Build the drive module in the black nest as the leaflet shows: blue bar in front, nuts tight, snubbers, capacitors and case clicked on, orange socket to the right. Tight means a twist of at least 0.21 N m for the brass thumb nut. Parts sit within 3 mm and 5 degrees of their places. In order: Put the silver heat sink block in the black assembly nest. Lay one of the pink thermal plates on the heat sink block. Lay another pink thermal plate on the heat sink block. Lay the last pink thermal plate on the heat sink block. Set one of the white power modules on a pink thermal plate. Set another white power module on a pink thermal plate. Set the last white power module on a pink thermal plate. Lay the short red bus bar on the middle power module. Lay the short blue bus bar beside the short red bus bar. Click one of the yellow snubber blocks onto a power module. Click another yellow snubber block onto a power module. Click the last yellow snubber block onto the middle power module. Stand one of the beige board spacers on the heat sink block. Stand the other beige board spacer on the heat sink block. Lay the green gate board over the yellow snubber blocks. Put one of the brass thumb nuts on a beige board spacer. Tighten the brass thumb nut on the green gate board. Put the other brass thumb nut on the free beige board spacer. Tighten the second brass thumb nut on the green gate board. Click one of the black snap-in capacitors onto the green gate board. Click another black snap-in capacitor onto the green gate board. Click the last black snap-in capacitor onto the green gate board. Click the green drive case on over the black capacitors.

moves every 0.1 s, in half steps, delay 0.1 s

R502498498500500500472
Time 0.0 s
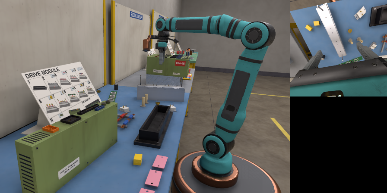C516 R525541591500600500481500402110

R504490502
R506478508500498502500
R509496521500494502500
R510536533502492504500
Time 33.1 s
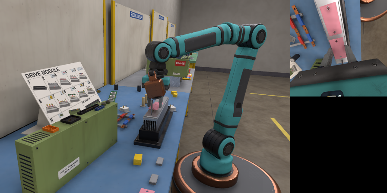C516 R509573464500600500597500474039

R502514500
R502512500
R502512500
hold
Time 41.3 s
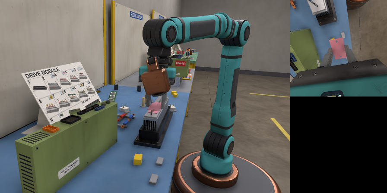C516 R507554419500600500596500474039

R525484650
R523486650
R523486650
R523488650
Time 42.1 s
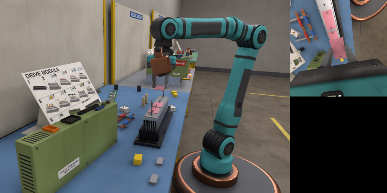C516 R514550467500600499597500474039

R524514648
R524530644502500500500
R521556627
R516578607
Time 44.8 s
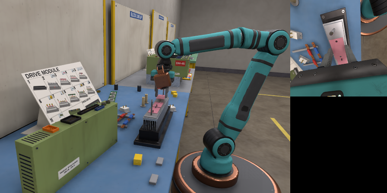C516 R520573503500600500597500474039

R502512500
R502512500
R502510500
R502508500
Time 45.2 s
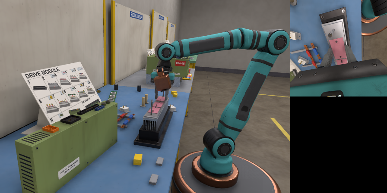C516 R520575503500600500597500474039

hold
hold
hold
R502500500500500500514
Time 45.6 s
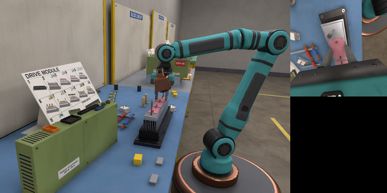C516 R520576503500600500597500474039

R502500500500500500511
hold
hold
R500492500
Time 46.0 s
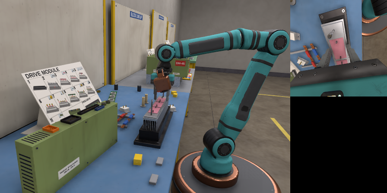C516 R520576503500600500597500474050

R500476500
R502450502500498500500
R506418506500494500500
R511392517500490500506
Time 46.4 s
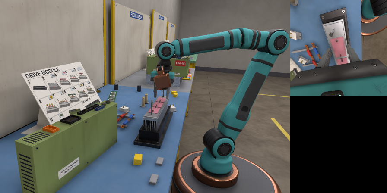C516 R520570504500600500597500475050

R520378535500486500500
R531388560500480500500
R545412587500476500500
R554450607502472500500
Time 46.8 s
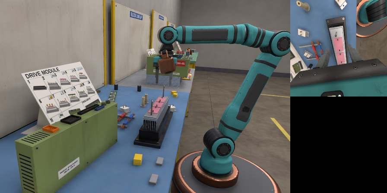C516 R524552511500600499599500485056

R559488620502468500500
R561524622502466500500
R559554618502464498500
R554578607502464498500
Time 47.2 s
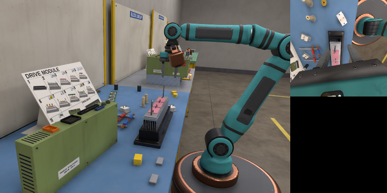C516 R533553530499600499600501503056

R545600593504464498500
R536616574504466498500
R527626556504468500500
R520622537502472500500
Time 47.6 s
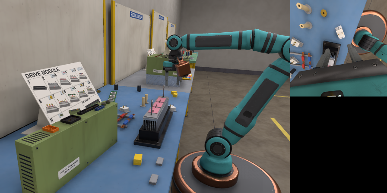C516 R539570543500600499597500523056

R513608523502476500500
R507586512502482500500
R504562506502488500500
R502538502
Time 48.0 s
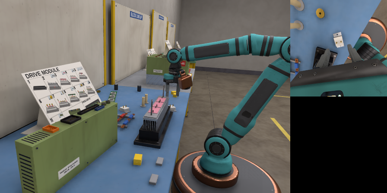C516 R540585546499600500594500534056

R502520500
hold
hold
hold
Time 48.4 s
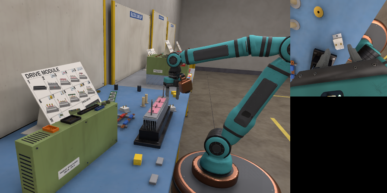C516 R540588546499600500594500535056

hold
R500516500
R500534500498500498500
R502562500
R502578500
R502574500
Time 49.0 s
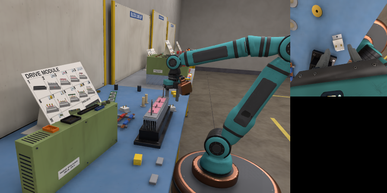C516 R540594546500600500594500535056

R502556500
R502530500
hold
hold
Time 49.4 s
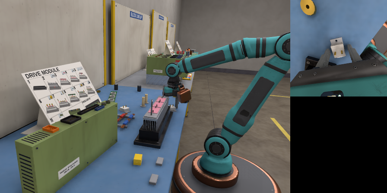C516 R540603546501600499594500535056

hold
R500498500500500500460
R500498500500500500460
R500498500500500500460
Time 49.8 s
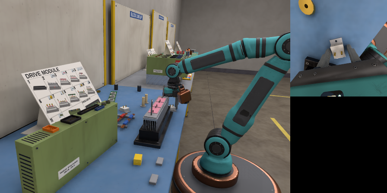C516 R540603546501600499594500535036

hold
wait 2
R502486500
R502468500
R500434500502502500500
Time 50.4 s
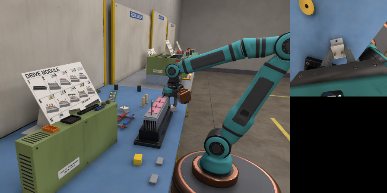C516 R540602546501600499594500535035

R500404500500504500500
R500378500500508500500
R502364500500512500500
R502358500500516500500
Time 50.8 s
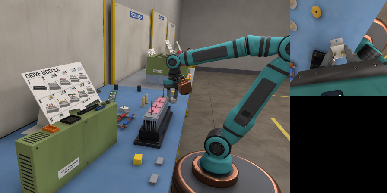C516 R540585546500600500595500532035

R500358498500520500500
R495360490500524500500
R487364475500528500500
R477378449500532500500
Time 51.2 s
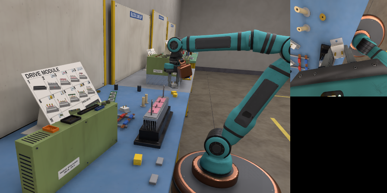C516 R540562545500600500598500519035

R464398424500532500500
R456426401500532500500
R448450387498532500500
R445474379498532500500
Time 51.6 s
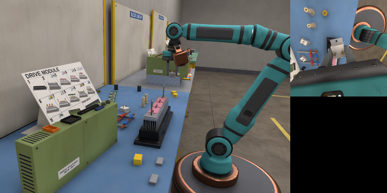C516 R533548532501600501600499501035

R443490373498532500500
R443514375498528502500
R443536378498526502500
R454568401496522502500
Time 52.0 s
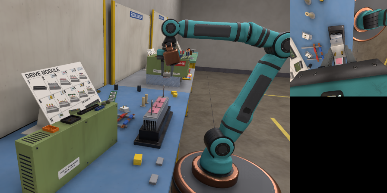C516 R524549512501600501599500485035

R466592426496518502500
R480600459498512500500
R493594484498508500500
R500572498
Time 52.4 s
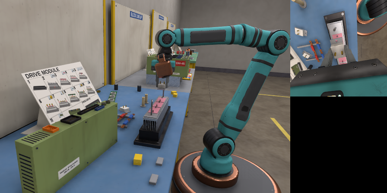C516 R519563503501600500597499476035

R502550502
R502526500500502502500
R502512500
hold
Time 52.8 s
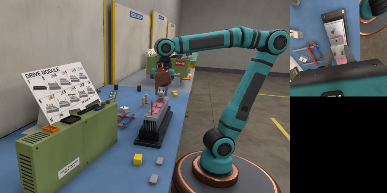C516 R519570503501600500597499475035

hold
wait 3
R502502498
R502506498
R502510498
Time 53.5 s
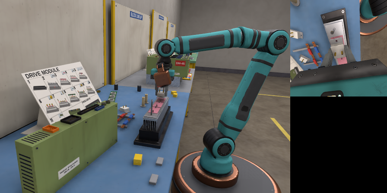C516 R520571503500600500597500475035

R502512500
R502514500
R502514500
R502512500
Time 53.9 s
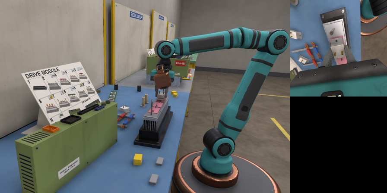C516 R520573503500600500597500475035

R502510500
hold
hold
hold
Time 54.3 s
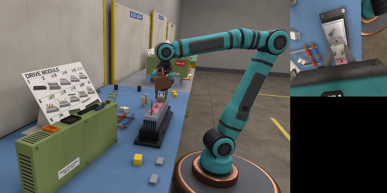C516 R520574503500600500597500475035

hold
R502500498502500500515
R502500498502500500513
hold
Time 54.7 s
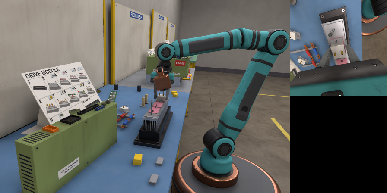C516 R520575503500600500597500475048

hold
R500490500
R500476500
R500450502500498500500
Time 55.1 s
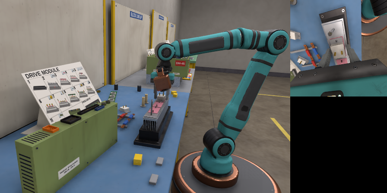C516 R520574503500600500597500475048

R498420502500496500500
R485404511500488500508
R463404524500478500500
R438432540500466500500
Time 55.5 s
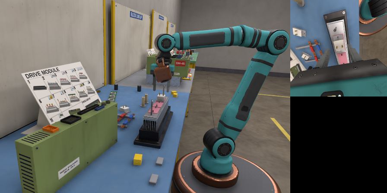C516 R518561504500600500598500480056

R417472555500456500500
R406512563500452500500
R404540565502450500500
R408556563502450500500
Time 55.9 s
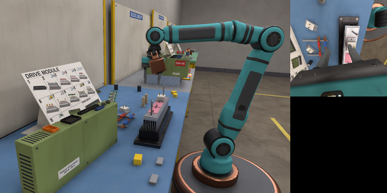C516 R503559513500600499600500505056

R410566561502450500500
R412570559502450500500
R413572557500450500500
R415572557500448500500
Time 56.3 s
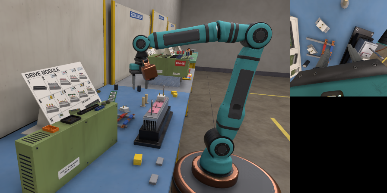C516 R489570523501600500595499532056

R415572557500448502500
R421570554502450502500
R431568546502450502500
R450558535502456500500
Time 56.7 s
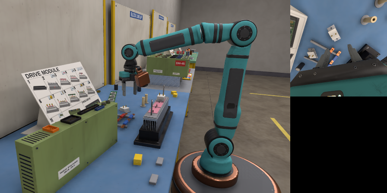C516 R477580531500600500583500555056

R469546522500464500500
R485530511500476500500
hold
hold
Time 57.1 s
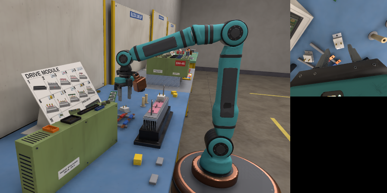C516 R471588534501600500571500571056

hold
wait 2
R502516500
R502534502502500502500
R502562502
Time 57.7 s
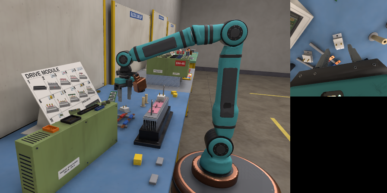C516 R471589534500600500570500571056

R502576502
R502572500
R502554500
R502530500
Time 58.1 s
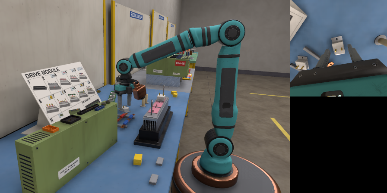C516 R471601535500600501570500571056

hold
hold
hold
R502498500500500500460
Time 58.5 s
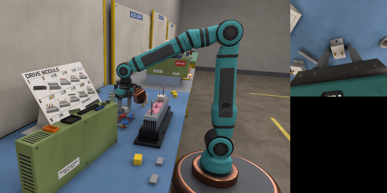C516 R471604535500600501570500571056

R502498500500500500460
R502498500500500500460
R502498500500500500490
R502498500500500500490
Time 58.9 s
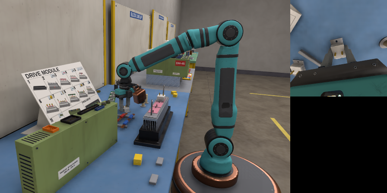C516 R471604535500600501570500571035

R502498500500500500490
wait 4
R500484498
R502466496
R511436489500506500500
R521414477500514500500
R538400458500526502500
